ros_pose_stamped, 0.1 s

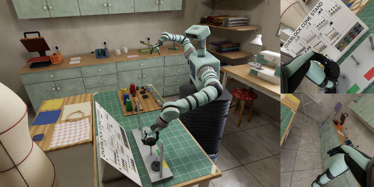R 400 -398 1142, 0 -1 -100, 91 -42 0, 81, tips 13 -10 103, 18 89 104, 3 90 105. L 477 694 983, 0 -1 -100, -95 -32 0, 49, tips 12 -8 104, 20 -70 105, 5 -70 105. Base. Camera 488 1316 1607, 5 -88 -48, -100 -3 -4
right_pose: {position: {x: 0.4001, y: -0.3976, z: 1.1419}, orientation: {x: 0.843, y: 0.538, z: -0.002, w: 0.002}}
right_gripper: {position: 0.0806}
right_thumb: {thumb_x: 0.0126, thumb_y: -0.0103, thumb_z: 0.1033}
right_index: {index_x: 0.0178, index_y: 0.0890, index_z: 0.1043}
right_middle: {middle_x: 0.0034, middle_y: 0.0896, middle_z: 0.1053}
left_pose: {position: {x: 0.4768, y: 0.6940, z: 0.9828}, orientation: {x: 0.813, y: -0.583, z: 0.004, w: 0.001}}
left_gripper: {position: 0.0493}
left_thumb: {thumb_x: 0.0121, thumb_y: -0.0081, thumb_z: 0.1043}
left_index: {index_x: 0.0203, index_y: -0.0704, index_z: 0.1049}
left_middle: {middle_x: 0.0052, middle_y: -0.0695, middle_z: 0.1050}
base: {forward: 0.0000, left: 0.0000, turn_left: 0.000}

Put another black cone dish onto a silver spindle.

right_pose: {position: {x: 0.3999, y: -0.3979, z: 1.1419}, orientation: {x: 0.843, y: 0.538, z: -0.002, w: 0.001}}
left_pose: {position: {x: 0.4783, y: 0.6980, z: 0.9774}, orientation: {x: 0.813, y: -0.583, z: 0.000, w: -0.002}}
left_gripper: {position: 0.0344}
left_thumb: {thumb_x: 0.0124, thumb_y: -0.0200, thumb_z: 0.1033}
left_index: {index_x: 0.0196, index_y: -0.0642, index_z: 0.1053}
left_middle: {middle_x: 0.0052, middle_y: -0.0649, middle_z: 0.1041}
base: {forward: -0.0001, left: -0.0001, turn_left: 0.000}
